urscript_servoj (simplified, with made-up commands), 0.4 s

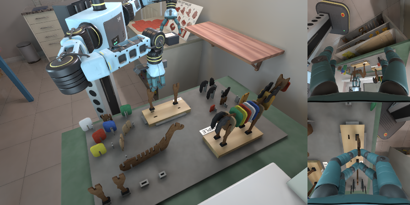R joints 95 64 -89 123 96 -93 -72, 394 -224 978, -2 1 -100, -65 76 2, 0, tips 19 -6 130, 19 8 132, -19 5 130, -19 -4 130. L joints 94 100 -80 127 -62 86 38, 341 304 1036, 6 -42 -91, 99 14 0, 112, tips 19 66 131, 19 -66 131, -19 -66 131, -19 66 131. Torso joints 680. Base. Camera 583 -768 1419, -26 68 -68, 95 29 -7
right: servoj([1.6534, 1.1247, -1.5606, 2.1430, 1.6674, -1.6185, -1.2574])
right: rq_move(255)
right: set_thumb([0.019, -0.006, 0.130])
right: set_index([0.019, 0.008, 0.132])
right: set_middle([-0.019, 0.005, 0.130])
right: set_ring([-0.019, -0.004, 0.130])
left: servoj([1.6393, 1.7433, -1.3964, 2.2237, -1.0857, 1.5039, 0.6578])
left: rq_move(0)
left: set_thumb([0.019, 0.066, 0.131])
left: set_index([0.019, -0.066, 0.131])
left: set_middle([-0.019, -0.066, 0.131])
left: set_ring([-0.019, 0.066, 0.131])
set_torso([0.680])
set_base([0.000, 0.000, 0.0000])

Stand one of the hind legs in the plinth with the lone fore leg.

right: servoj([1.6276, 1.1297, -1.5720, 2.1312, 1.6550, -1.5942, -1.2754])
right: set_thumb([0.019, 0.024, 0.110])
right: set_index([0.019, -0.037, 0.090])
right: set_middle([-0.019, -0.034, 0.094])
right: set_ring([-0.019, 0.035, 0.094])
set_base([0.000, 0.000, 0.0002])
